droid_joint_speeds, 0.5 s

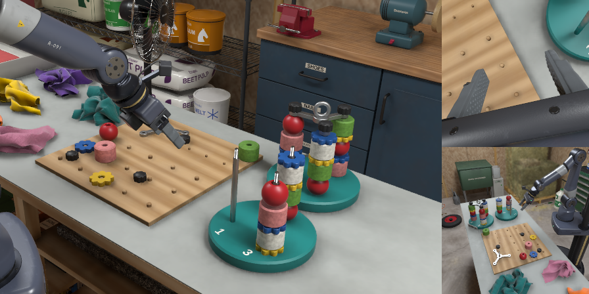R joints -12 7 115 -6 21 7, 472 77 198, 60 8 -80, 16 -99 1, 71. Torso joints 521. Base. Camera 49 -909 719, 43 78 -45, 88 -47 4

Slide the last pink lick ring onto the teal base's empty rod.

[-0.73, 0.21, 0.05, -1.34, 0.02, 1.89, 0.36, 0.000, 0.000, 0.000, 0.000]
